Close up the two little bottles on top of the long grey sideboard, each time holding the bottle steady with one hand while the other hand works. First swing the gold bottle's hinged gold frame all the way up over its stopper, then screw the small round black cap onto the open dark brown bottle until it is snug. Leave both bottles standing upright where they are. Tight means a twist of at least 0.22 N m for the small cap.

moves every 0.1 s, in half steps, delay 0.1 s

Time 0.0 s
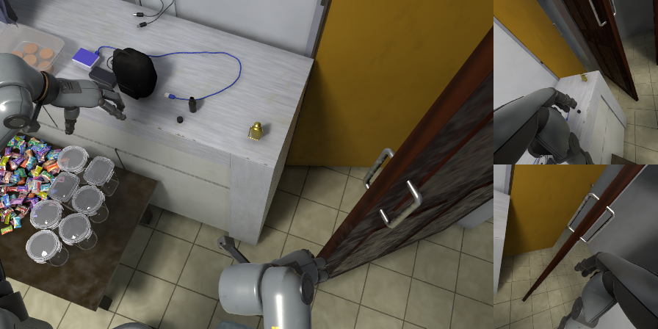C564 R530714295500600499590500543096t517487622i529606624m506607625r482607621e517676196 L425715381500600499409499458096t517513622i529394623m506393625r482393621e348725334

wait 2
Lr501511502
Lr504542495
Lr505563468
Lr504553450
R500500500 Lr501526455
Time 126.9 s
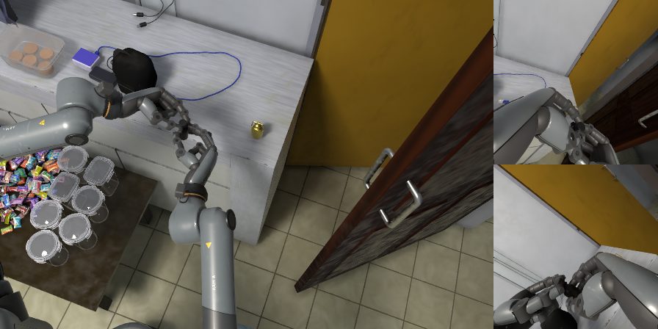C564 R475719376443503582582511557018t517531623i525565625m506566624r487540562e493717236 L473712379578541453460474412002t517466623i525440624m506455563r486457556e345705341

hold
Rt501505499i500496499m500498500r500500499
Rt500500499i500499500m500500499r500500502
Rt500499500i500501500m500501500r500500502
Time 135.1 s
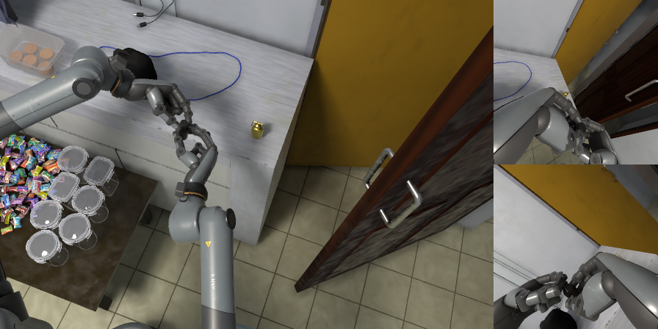C564 R475719377443503582582511556015t516530623i525562625m506562624r486543557e493717237 L474712379557540428440460431004t516468624i525439624m506455564r486457556e355703350

Lt500500499i500498500
Lt501505499i501494500m500500502r500501502
Lt501507500i501493501m500501505r500501505
Lt501507500m500500506r500503506
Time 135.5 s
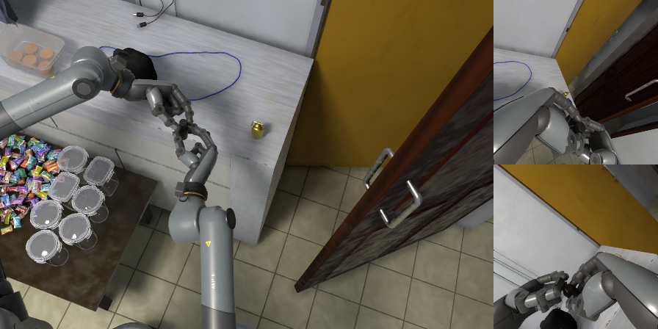C564 R475719377443503582582511556015t516531623i525562625m506563625r486543557e493717237 L474712379557540428440460431011t517472623i525433624m506456566r487458558e355703350

Lt500503501i500499501m500500506r500502507
Li500502500m500500506r500501505
L500498497500496500500r500500504
L500498497500490500500t500499500i500501500m500500503
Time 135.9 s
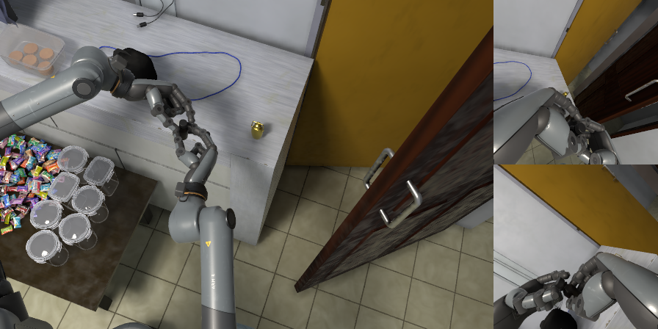C564 R475719377443503582582511556015t516531623i525562625m506563625r486543557e493717237 L474712379558540429441460430014t517475624i525433625m506456573r487460565e355703349

L497500497501484502500
L497500497503478503500m500500501
L498498494503474503500e474480486
L499498493503472503500
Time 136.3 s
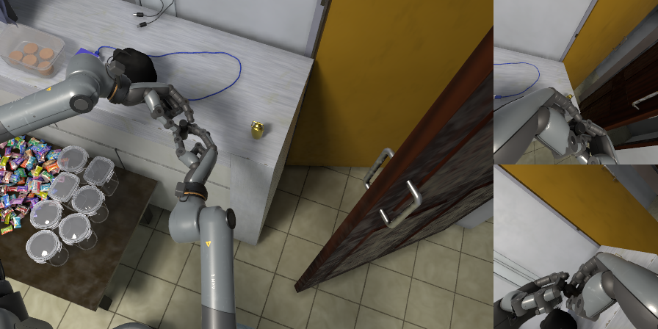C564 R475719377443503582582511556015t516531623i525562625m506563625r486543557e493717237 L474712379566542437451460422014t517475624i525433625m506456575r487460566e352702347

L499498493503472503500
L500498494504474502500
L499500496503482500500
L500500497500488500500
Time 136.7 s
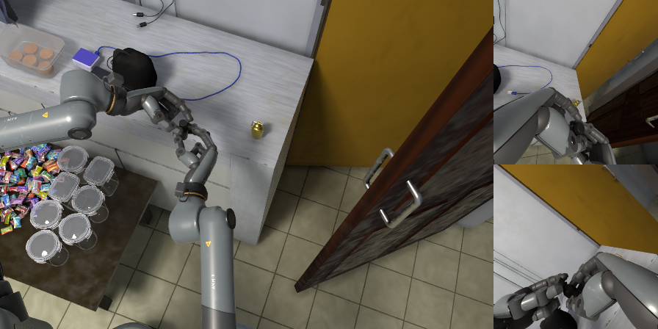C564 R475719377443503582582511556015t516531623i525562625m506563625r486543557e493717237 L474712378576545452468462413014t517475624i525433625m506456575r487460566e347698344

hold
hold
hold
L499498498
L496498498t500497500i500503500
